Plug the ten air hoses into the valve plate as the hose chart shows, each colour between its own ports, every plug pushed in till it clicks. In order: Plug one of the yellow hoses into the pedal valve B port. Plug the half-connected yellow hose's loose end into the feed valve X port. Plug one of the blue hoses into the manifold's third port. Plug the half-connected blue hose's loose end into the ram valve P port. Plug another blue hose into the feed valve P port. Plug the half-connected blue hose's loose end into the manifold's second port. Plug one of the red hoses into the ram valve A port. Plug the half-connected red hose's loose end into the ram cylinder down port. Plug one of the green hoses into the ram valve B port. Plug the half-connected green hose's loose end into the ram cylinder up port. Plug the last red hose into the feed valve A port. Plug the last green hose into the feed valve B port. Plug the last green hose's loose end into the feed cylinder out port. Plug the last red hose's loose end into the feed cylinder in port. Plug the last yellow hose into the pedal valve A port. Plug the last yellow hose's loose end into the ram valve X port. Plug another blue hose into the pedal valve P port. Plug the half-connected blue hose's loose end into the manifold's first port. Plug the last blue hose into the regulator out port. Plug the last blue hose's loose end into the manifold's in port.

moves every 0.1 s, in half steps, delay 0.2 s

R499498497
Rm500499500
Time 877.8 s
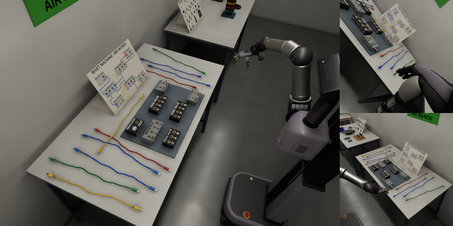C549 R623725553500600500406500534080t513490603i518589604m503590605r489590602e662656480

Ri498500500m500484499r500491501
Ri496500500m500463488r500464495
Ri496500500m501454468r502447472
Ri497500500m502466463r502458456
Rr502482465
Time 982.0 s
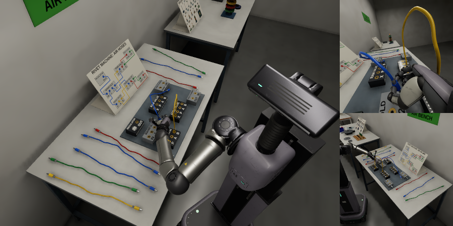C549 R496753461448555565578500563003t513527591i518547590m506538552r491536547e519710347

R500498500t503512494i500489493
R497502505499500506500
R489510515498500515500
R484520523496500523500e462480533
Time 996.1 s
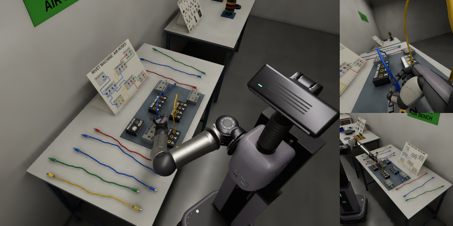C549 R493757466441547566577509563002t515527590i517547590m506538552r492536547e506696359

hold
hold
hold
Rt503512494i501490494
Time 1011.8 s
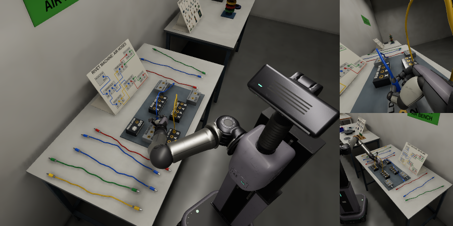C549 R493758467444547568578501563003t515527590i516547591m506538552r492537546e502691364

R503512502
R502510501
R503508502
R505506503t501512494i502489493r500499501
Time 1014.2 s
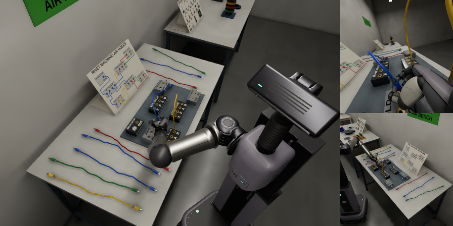C549 R493760466444547569578500563001t513529590i516547591m506538552r492536547e502692365

Rt503511494i502489494
R503492499
Rm500500501
hold
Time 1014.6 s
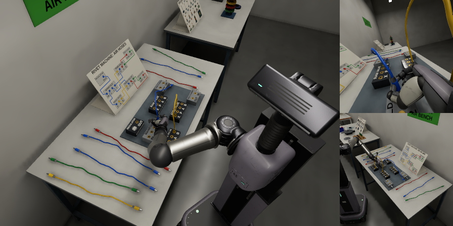C549 R493758466444547569578500563002t516528590i516548591m506538551r492537546e502691365

hold
hold
hold
hold
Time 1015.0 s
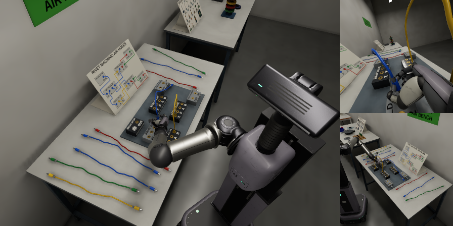C549 R494758466444547569578500563002t516528589i517548592m506538552r492537546e502691365

hold
hold
hold
hold
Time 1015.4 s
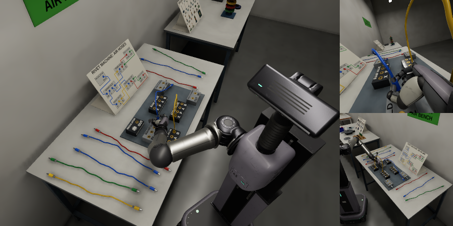C549 R494758466444547569578500563002t516528589i517548592m506538552r492537546e502691365

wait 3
R497502501
R495506501t502511495i502488492r500499501
R493512500
R495512501
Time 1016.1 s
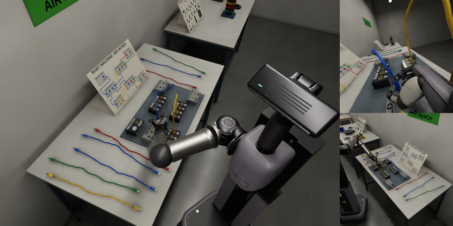C549 R493758467444547569578500563002t516528589i516548591m506538552r492537546e502691365

R498508499
hold
R501500498
hold
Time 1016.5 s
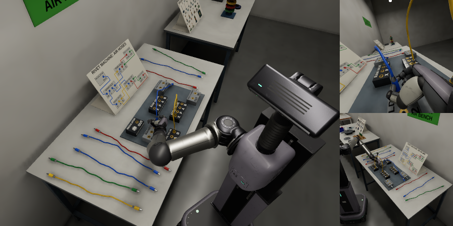C549 R492760467445547569578500563002t517528589i515547591m506538552r492536547e501691367

hold
hold
hold
hold
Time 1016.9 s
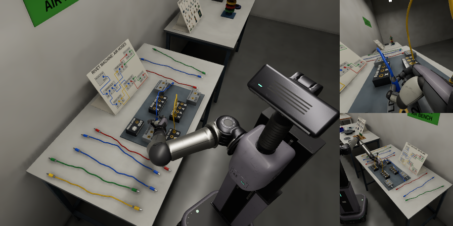C549 R492760467444547569578500563002t517528589i515547591m506538552r492536547e501691367

hold
hold
Rt500511495
hold
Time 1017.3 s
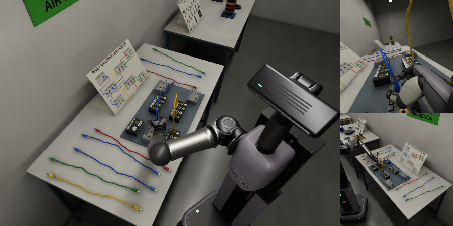C549 R492760467444547569578500563002t517528589i515547591m506538552r492536547e501691367

hold
hold
hold
hold
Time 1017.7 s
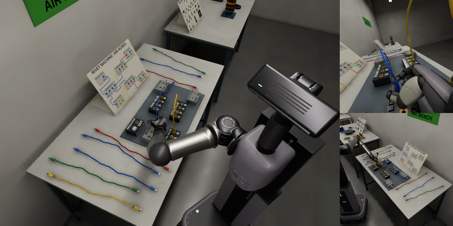C549 R492760467444547569578500563002t517528590i515547591m506538552r492536547e501691367

hold
hold
hold
Rt499511495
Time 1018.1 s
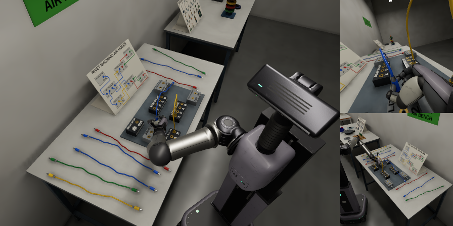C549 R492760467444547569578500563002t517528590i515547591m506538552r492536547e501691367

hold
hold
hold
hold
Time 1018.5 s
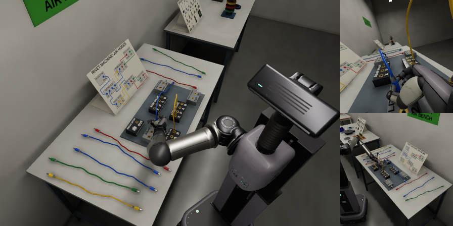C549 R492760467444547569578500563002t516528590i515547591m506538552r492536547e501691367

hold
hold
hold
hold
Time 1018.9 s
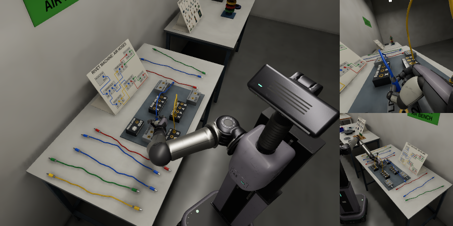C549 R492760467444547569578500563002t516528590i515547591m506538552r492536547e501691367

hold
hold
hold
hold
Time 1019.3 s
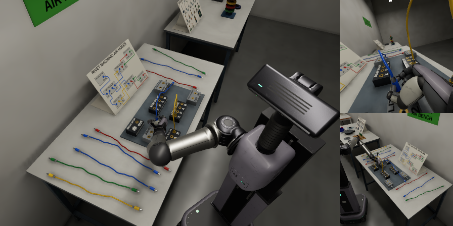C549 R492760467444547569578500563002t515528590i515547591m506538552r492536547e501691367

hold
hold
hold
R504500500
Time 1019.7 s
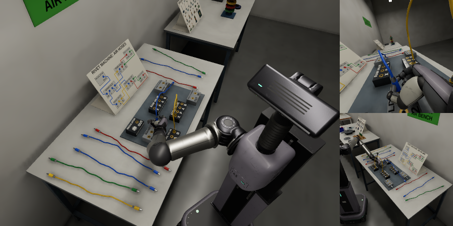C549 R492760467444547569578500563002t515528590i515547591m506538552r492536547e501691367

hold
R504500500
hold
hold
